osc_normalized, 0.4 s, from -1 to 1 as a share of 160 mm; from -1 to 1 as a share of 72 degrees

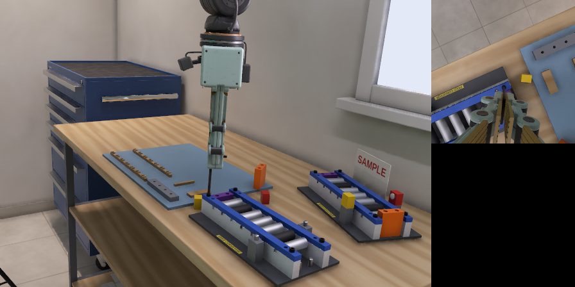R 930 -222 143, 0 0 -100, 54 84 0, 4. Base. Camera 421 -951 429, 55 79 -27, 83 -56 6

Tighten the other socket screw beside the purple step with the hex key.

[0.000, 0.000, -0.006, 0.003, 0.002, 0.001, 0.64, 0.000, 0.000, 0.000]
